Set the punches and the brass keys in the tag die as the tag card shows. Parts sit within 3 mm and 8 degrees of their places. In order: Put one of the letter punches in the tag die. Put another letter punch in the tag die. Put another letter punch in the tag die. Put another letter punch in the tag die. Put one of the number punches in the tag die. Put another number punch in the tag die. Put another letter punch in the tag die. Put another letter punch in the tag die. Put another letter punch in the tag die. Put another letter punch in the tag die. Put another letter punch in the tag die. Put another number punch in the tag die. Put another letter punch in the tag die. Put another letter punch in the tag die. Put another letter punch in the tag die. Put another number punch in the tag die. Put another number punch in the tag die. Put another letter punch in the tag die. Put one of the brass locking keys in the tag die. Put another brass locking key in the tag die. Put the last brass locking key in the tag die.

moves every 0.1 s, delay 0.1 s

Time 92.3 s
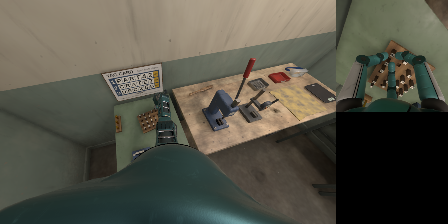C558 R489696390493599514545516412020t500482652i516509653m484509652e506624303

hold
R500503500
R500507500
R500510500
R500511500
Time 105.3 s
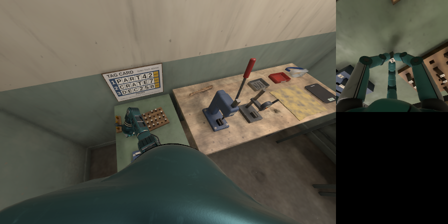C558 R442704331498600505566497575010t500486652i511507652m488507652e487632286

R500484500
R501477500i493496496m507496496
R503469497500504500500
R506467492500510500500
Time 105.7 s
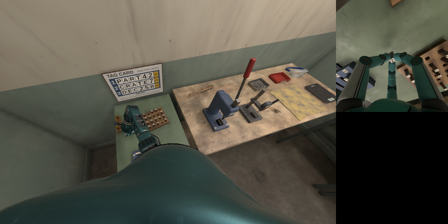C558 R442697332498600505566497575010t500486652i511507652m488507652e487633285

R513476483499522500500t500505498
R520487475498534500500
R524494470498540500500
R524498469499541500500i494496497m506496497
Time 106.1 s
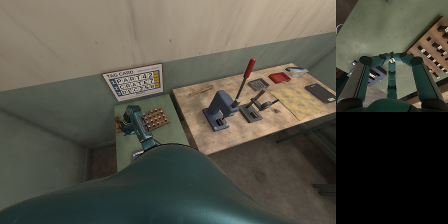C558 R449686323500600504590498544010t500486652i511506652m488507652e497642269

R523499470499539500500m506496497
R522499472499538501500m506496497
R520500475499535501500m506496497
R518500477499532500500
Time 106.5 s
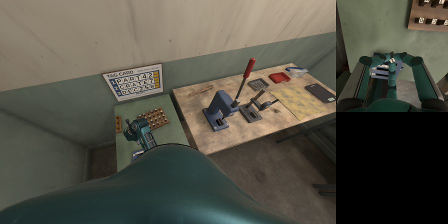C558 R459686311501600502599500487010t500486652i511507652m488507652e508646250

R516500479499528500500
R514501482499524501500
R512502484500521501500
R511504486500518500500
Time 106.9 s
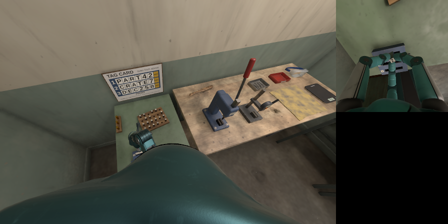C558 R465686303500600501588500452010t500486652i511507652m488507652e513646240

R509507490500514500500
R506510493500510500500
R503509496500505499500
R501507498500502499500
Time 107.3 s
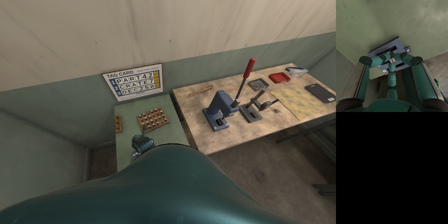C558 R469689298500600501575501434010t500486652i511507652m488507652e518645233

hold
R500501500
hold
hold
R501503500501501503500
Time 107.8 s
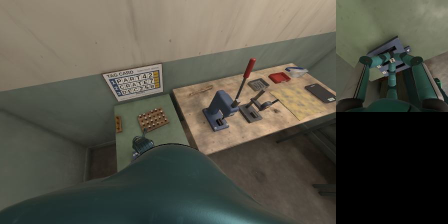C558 R469690298500600501574500432010t500486652i511507652m488507652e519645232

R502506500502502505500i494496497m506495497
R502509499i494496497m506495497
R501512499i494496497m506495497
R500513499500500501500i494496497m506495497
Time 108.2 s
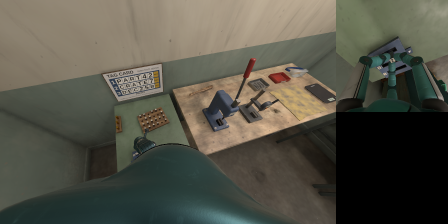C558 R469694298496600502572505431010t500486652i511507652m488507652e520645229

R499512500i494496497m505495497
R499511500i494496497m505495497
R499510500i494496497m505495497
R499507500i494496497m505495497
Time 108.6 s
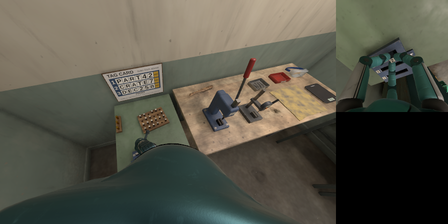C558 R469699297495600502572505431011t500486652i511507652m488507652e521645229

R498505500i494496497m505495497
R499504500i494496497m505495497
R500503500i494496497m505495497
R500502500t500505497m505495497
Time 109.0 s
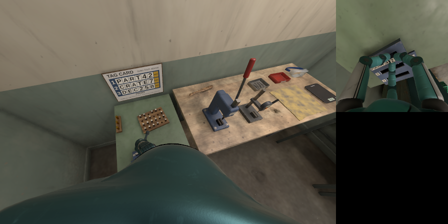C558 R469701298495600502572505431010t500486652i511507652m488507652e521645229

Ri494496497m505495497
Ri494496497m505495497
Ri494496497m505495497
Rt500504499i496497498m504496498
R499500500t500501499i499499499m501499499
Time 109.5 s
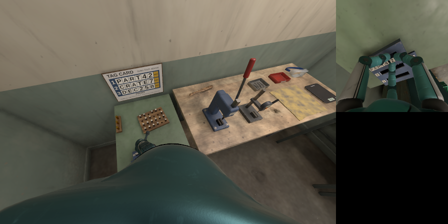C558 R469701298495600502572505431010t500486652i511507652m488507652e521645229

Rt500499500i501500500m499500500
Rt500499500i501501500m499501500
Rt500498500i502501500m498501500
Rt500497500i502501500m498501500
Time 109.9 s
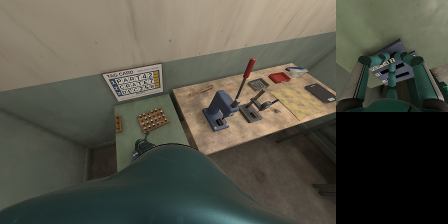C558 R468701298495600502572505431014t500485652i513507653m486508653e521645229

Ri502501500m498501500
Ri502501500
Ri502501500
R500495500
R501490500
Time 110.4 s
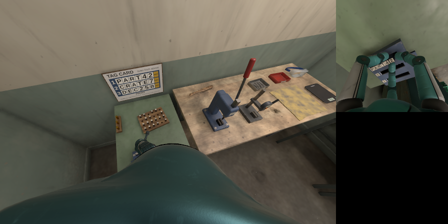C558 R468701298495600502572505431019t500482652i515509653m484509653e521645229

R501483500501499499500
R503477502502497497500
R511475510506491491500
R519477520511484484500
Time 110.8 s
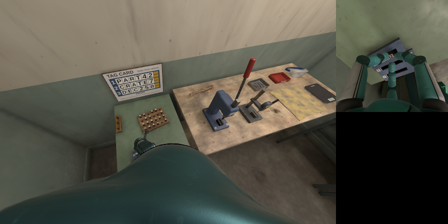C558 R469694298497600504574505433019t500482652i516509653m484509653e521645229

R523481529515478479500
R525482537517475475500
R523481541516474474500
R520479543515474473500
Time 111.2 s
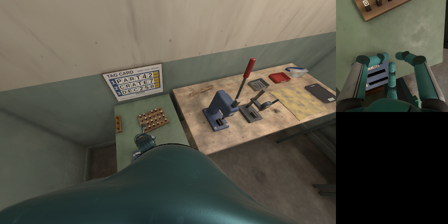C558 R479685310521594528590492458020t500482652i516509653m484509653e518646233

R517478544513473472500
R513478545511473472500
R509480545509472471500
R505481545507471470500
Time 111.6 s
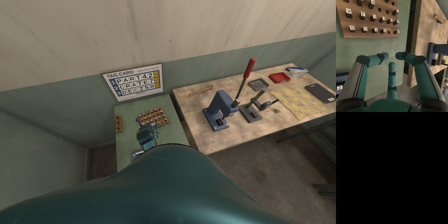C558 R487675331538573557591459491020t500482652i516509653m484509653e512647241

R501485543503470470500
R497489541500470471500
R493495538497470472500
R491501536494469473500
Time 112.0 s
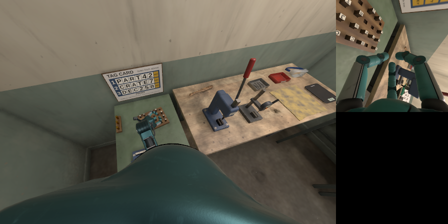C558 R488668352533550580555421527020t500482652i516509653m484509653e505646256

R489508532491469474500
R488513527488469476500
R488518522485469478500
R488522517482469479500
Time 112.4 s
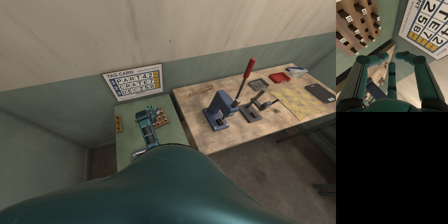C558 R483671364516552584510414551020t500482652i516509653m484509653e501643266

R489525511479469481500
R491526506476470483500
R493525499475472486500
R495523494474474489500
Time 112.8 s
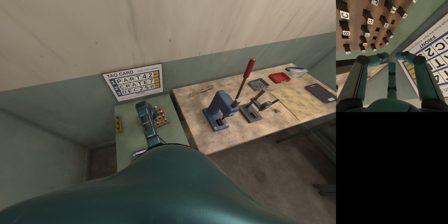C558 R478684369497577564454442567020t500482652i516509653m484509653e495635285

R498519489473477491500
R500514485474480493500
R502509483476483495500
R503506482478486496500
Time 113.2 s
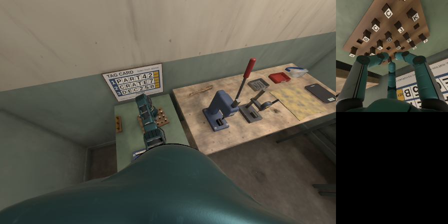C558 R477692364491594532429472564020t500482652i516509653m484509653e492628295

R504503480480490497500
R505502480483493498500
R505503483487495498500
R504503486491497499500
